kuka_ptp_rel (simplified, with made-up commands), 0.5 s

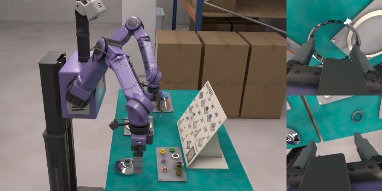R joints 151 12 -60 87 44 -81 -43, 355 -624 243, 0 0 -100, 0 -100 0, 94. L joints 136 20 37 121 -46 -54 30, 400 108 64, 0 0 -100, -79 -61 0, 90. Torso joints 716. Base. Camera 394 -1590 937, -3 91 -42, 100 4 2

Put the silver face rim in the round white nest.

R: PTP_REL {A1 0.07, A2 -0.13, A3 0.00, A4 0.04, A5 0.01, A6 -0.10, A7 0.10}
L: PTP_REL {A1 -2.59, A2 -9.38, A3 7.90, A4 2.16, A5 -3.36, A6 2.68, A7 0.18}
L: GRIP(93.0)
